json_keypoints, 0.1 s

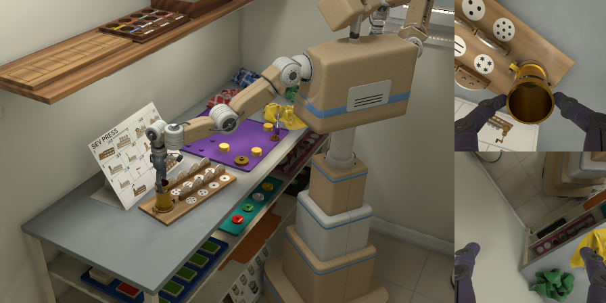R 360 -389 328, 0 0 -100, 0 100 0, 126, tips 0 -74 146, 0 74 147. L 55 781 126, 0 0 -100, -89 45 0, 56, tips 0 37 146, 0 -36 147. Base. Camera -1530 1181 1285, 78 -33 -53, -39 -92 0
{"right": {"points": [359.9, -388.9, 447.5, 359.6, -462.1, 327.6, 359.7, -316.0, 327.5], "thumb": [0.0, -74.4, 146.1], "index": [0.0, 73.6, 146.7]}, "left": {"points": [54.3, 781.4, 246.4, 20.5, 798.7, 126.3, 88.6, 764.2, 126.4], "thumb": [0.0, 36.6, 146.0], "index": [0.0, -36.3, 146.8]}, "base": [0.0, 0.0, 0.000]}

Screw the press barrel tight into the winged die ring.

{"right": {"points": [359.8, -388.9, 447.5, 359.7, -462.0, 327.5, 359.7, -315.9, 327.5]}, "left": {"points": [54.6, 781.3, 246.2, 16.2, 800.9, 126.1, 93.3, 761.3, 126.3], "thumb": [0.0, 42.6, 146.0], "index": [0.0, -42.3, 146.8]}, "base": [0.1, 0.0, 0.000]}
